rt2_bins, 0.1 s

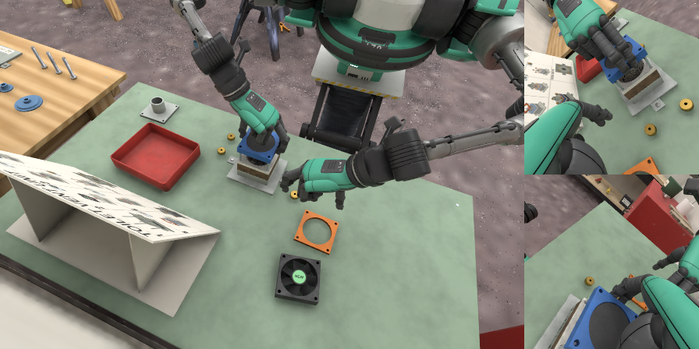R 425 -197 932, 1 0 -100, 10 100 0, 79, tips 15 1 125, 24 95 125, 6 95 125, -10 41 58, -21 41 52. L 524 -48 920, 2 -1 -100, 9 100 0, 96, tips 15 12 123, 24 -106 124, 7 -106 126, -10 -40 66, -21 -39 59. Camera 878 -85 1421, -59 -13 -80, -30 95 7

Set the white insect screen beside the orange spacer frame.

0 128 128 135 128 128 128 86 128 128 128 128 128 128 128 128 128 128 128 128 128 128 128 123 121 136 128 128 128 0 128 128 128 128 128 128 128 128 128 128 128 128 128 128 128
